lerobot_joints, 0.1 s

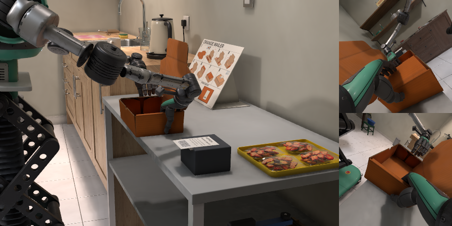R joints 59 26 -69 52 109 -70 -84, 512 -99 791, -11 11 -99, -8 99 12, 3, tips 16 39 124, 21 58 126, 4 57 124, -12 55 122, -27 55 109. L joints 50 41 -57 61 132 -72 -98, 505 147 859, -1 -52 -85, 1 85 -52, 67, tips 15 -7 124, 21 -89 125, 4 -88 125, -12 -88 121, -27 -89 109. Torso joints 299. Base. Camera 35 -1487 1249, 32 91 -26, 94 -33 0
{"right_j1.pos": 58.9, "right_j2.pos": 25.9, "right_j3.pos": -68.7, "right_j4.pos": 51.7, "right_j5.pos": 109.0, "right_j6.pos": -70.4, "right_j7.pos": -84.1, "right_grip.pos": 4, "right_thumb_x.pos": 16.1, "right_thumb_y.pos": 39.1, "right_thumb_z.pos": 123.8, "right_index_x.pos": 20.8, "right_index_y.pos": 58.0, "right_index_z.pos": 125.8, "right_middle_x.pos": 3.8, "right_middle_y.pos": 57.2, "right_middle_z.pos": 124.1, "right_ring_x.pos": -12.4, "right_ring_y.pos": 55.2, "right_ring_z.pos": 121.8, "right_little_x.pos": -27.3, "right_little_y.pos": 55.1, "right_little_z.pos": 109.3, "left_j1.pos": 49.6, "left_j2.pos": 40.6, "left_j3.pos": -56.9, "left_j4.pos": 61.4, "left_j5.pos": 132.4, "left_j6.pos": -71.9, "left_j7.pos": -98.3, "left_grip.pos": 70, "left_thumb_x.pos": 14.6, "left_thumb_y.pos": -6.8, "left_thumb_z.pos": 124.2, "left_index_x.pos": 21.2, "left_index_y.pos": -89.5, "left_index_z.pos": 125.2, "left_middle_x.pos": 4.3, "left_middle_y.pos": -88.5, "left_middle_z.pos": 125.4, "left_ring_x.pos": -12.3, "left_ring_y.pos": -87.5, "left_ring_z.pos": 121.3, "left_little_x.pos": -27.4, "left_little_y.pos": -89.1, "left_little_z.pos": 108.8, "t1.pos": 299.4, "forward.pos": 0.0, "left.pos": 0.0, "turn_left.pos": 0.0}

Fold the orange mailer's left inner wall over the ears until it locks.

{"right_j1.pos": 58.8, "right_j2.pos": 25.8, "right_j3.pos": -68.7, "right_j4.pos": 51.5, "right_j5.pos": 109.0, "right_j6.pos": -70.2, "right_j7.pos": -84.2, "right_grip.pos": 0, "right_thumb_x.pos": 19.0, "right_thumb_y.pos": 67.3, "right_thumb_z.pos": 110.6, "right_index_x.pos": 19.8, "right_index_y.pos": 40.4, "right_index_z.pos": 118.7, "right_middle_x.pos": 4.4, "right_middle_y.pos": 53.1, "right_middle_z.pos": 122.1, "right_ring_x.pos": -11.7, "right_ring_y.pos": 51.3, "right_ring_z.pos": 119.8, "right_little_x.pos": -26.8, "right_little_y.pos": 54.2, "right_little_z.pos": 109.0, "left_j1.pos": 52.5, "left_j2.pos": 41.5, "left_j3.pos": -60.4, "left_j4.pos": 65.3, "left_j5.pos": 125.5, "left_j6.pos": -68.1, "left_j7.pos": -92.0, "left_grip.pos": 69, "left_thumb_x.pos": 15.6, "left_thumb_y.pos": -7.4, "left_thumb_z.pos": 124.2, "left_index_x.pos": 21.2, "left_index_y.pos": -86.7, "left_index_z.pos": 125.7, "left_middle_x.pos": 3.3, "left_middle_y.pos": -89.5, "left_middle_z.pos": 125.4, "left_ring_x.pos": -12.2, "left_ring_y.pos": -86.2, "left_ring_z.pos": 121.3, "left_little_x.pos": -27.3, "left_little_y.pos": -89.1, "left_little_z.pos": 108.9, "t1.pos": 299.2, "forward.pos": 0.1, "left.pos": 0.0, "turn_left.pos": 0.0}
